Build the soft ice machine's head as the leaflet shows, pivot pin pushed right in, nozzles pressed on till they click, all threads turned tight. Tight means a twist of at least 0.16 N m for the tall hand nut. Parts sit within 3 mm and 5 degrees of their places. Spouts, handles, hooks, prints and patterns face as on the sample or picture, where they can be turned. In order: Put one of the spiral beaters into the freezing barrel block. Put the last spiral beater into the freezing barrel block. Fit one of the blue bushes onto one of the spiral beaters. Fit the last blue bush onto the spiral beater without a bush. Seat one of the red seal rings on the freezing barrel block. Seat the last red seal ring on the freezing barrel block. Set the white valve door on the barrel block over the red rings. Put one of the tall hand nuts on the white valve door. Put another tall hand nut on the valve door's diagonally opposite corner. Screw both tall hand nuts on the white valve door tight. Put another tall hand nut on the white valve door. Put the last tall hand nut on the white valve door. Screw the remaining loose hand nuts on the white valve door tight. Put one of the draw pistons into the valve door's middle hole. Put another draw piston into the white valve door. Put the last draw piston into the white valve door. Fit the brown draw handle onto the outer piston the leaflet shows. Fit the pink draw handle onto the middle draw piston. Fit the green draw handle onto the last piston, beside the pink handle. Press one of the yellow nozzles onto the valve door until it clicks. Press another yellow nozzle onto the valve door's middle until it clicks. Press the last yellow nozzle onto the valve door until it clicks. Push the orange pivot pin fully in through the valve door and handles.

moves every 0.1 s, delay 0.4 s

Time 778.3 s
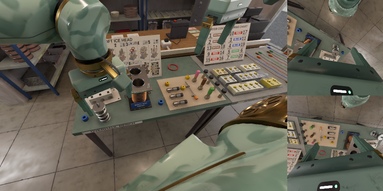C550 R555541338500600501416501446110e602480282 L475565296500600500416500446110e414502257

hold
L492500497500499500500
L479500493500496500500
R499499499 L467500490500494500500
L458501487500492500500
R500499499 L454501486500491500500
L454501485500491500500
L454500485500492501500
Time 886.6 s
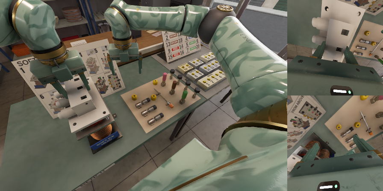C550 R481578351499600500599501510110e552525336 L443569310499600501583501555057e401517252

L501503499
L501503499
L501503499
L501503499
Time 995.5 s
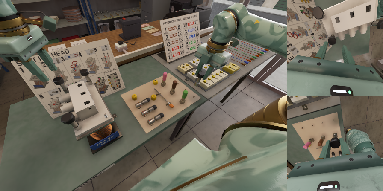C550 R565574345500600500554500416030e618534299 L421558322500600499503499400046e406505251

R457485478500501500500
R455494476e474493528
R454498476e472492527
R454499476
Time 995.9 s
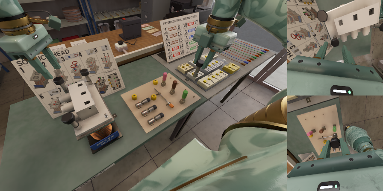C550 R554560340500600500554500416030e614532306 L421558323500600500503500400046e407505252

R454500475
R453500475
R453500476
R453500476
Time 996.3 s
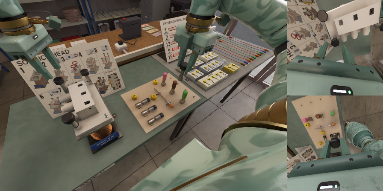C550 R534557330500600501553500415030e602529318 L421558323499600500503500400046e407506252

R454499476
R453499475
R453500475
R453501476
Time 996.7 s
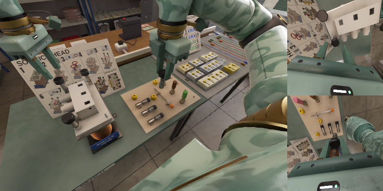C550 R514557320501600501553500415030e583528330 L421558323499600500503500400046e407506252

R454501476
R454502475500501501500
R453505475
R455507477
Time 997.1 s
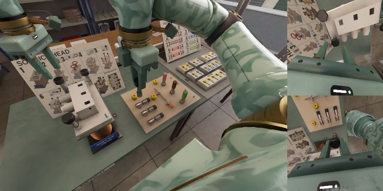C550 R491557308501600500553500415030e551527337 L421558323499600500503500400046e407505252

R465507482
R476506487
R488504493
hold
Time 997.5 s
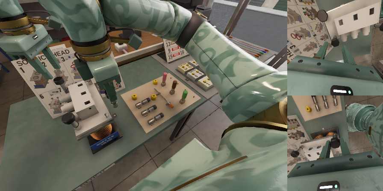C550 R471559298501600500552500415030e528527333 L421558323500600500503500400046e407506252

hold
hold
R503502501500498500500
R506505503499497500500
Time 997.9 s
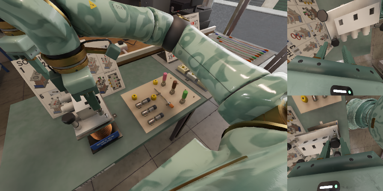C550 R464561295500600500552500415030e522528331 L421558323500600500503500400046e407506252

R507505503499497500500
R505504502
R502505501500499500500
R501506500
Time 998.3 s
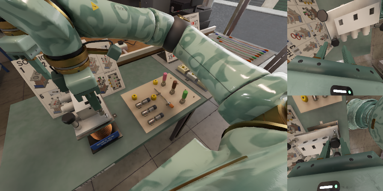C550 R465562295500600500555500416030e523530332 L421558323500600500503500400046e407506252

R500507499
R500507499
R500506499
R501504500
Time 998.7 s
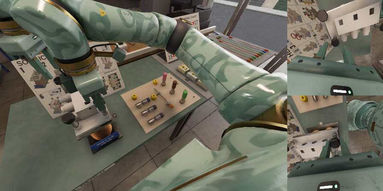C550 R467565296500600499556500417030e525531333 L421558323500600500503500400046e407506252

hold
hold
hold
L498508499
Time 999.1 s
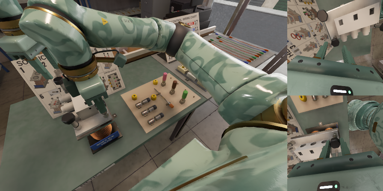C550 R466567296500600499556500417030e525533333 L421558323500600500503500400046e407506252

L497517499500500500493
L497520499
L499518500
L500514500
L500510499
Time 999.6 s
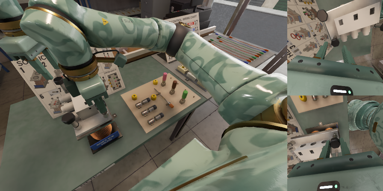C550 R466567296500600499556500417030e525533333 L421559323499600500503500400046e406506252

L500505499
hold
hold
R500499500
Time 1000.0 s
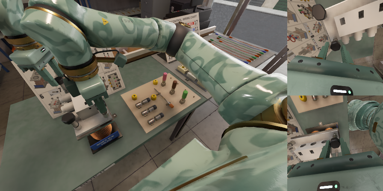C550 R466567296500600499556500417030e525533333 L420568323500600500503500400039e404511252

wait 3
R500500499500497500511 L500499500500497500500
R500501499500491500500 L500499500500491500500
R500501499500473500500 L500500499500473500500
R501500500500455501500 L500500499500455499500
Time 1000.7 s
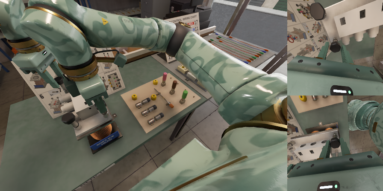C550 R466567296500600499556500417030e525533333 L420569323500600500503500400039e404511252

R501499500500447501500 L501499500500448499500
R501499499500446500500 L501499500499446500500
R500500499501446500500 L500500499499445500500
R500500499500446501500 L500500499500445500500
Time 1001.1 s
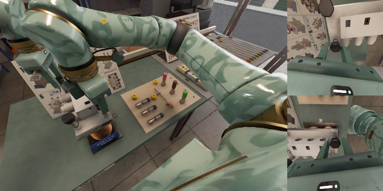C550 R466568296500600499578500438041e526532333 L420569323500600500532500405039e404511252

R501499499500446500500 L500499499500446500500
R501499500500446500500e502490499 L501499500500446500500
R500499500500446501500 L501500500499446500500
R500500500500446501500 L500500499499446500500
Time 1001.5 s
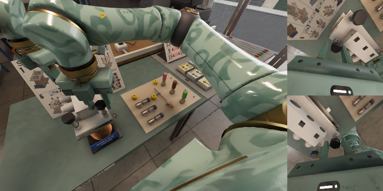C550 R466568296500600499599501516041e527525333 L420569323500600500592500460039e403513252

R500500500500446500500 L500499499500446500500
R501500499500446500500 L500499499500446500500
R501499499500446501500 L500500499499446500500
R501499500500446501500 L501500500499446500500e499508501
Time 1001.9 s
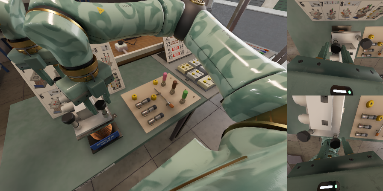C550 R466568296499600499546501589041e529519332 L420569323500600500586500550039e403514252

R500500500500446500500 L501499500500446500500
R500499499500446500500 L500499499500446500500
R500499499500446501500 L500500499499446500500
R500499500500446501500 L501500500499446500500
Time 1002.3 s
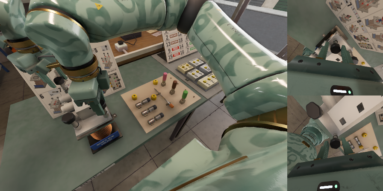C550 R467568296499600499474501597041e530515332 L420569323500600500530500595039e402515253

R501500500500446500500 L501499500500445500500
R500500499500446500500 L500499499500446500500
R500500499500445501500 L500500499499446500500
R501499499500450501479 L500500499499450500481
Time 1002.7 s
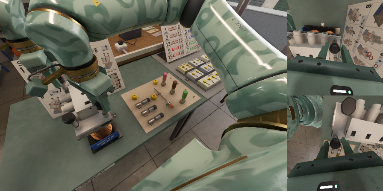C550 R466568296499600499411500546041e530511331 L420569323500600500450500586039e402518253

R501499500500472500500 L501499500500472500500
R500499500500498500500 L500499500500498500500
R501499499500524500500e499507502 L498499500501525500500
R501499499500545499500 L498499500501546500500
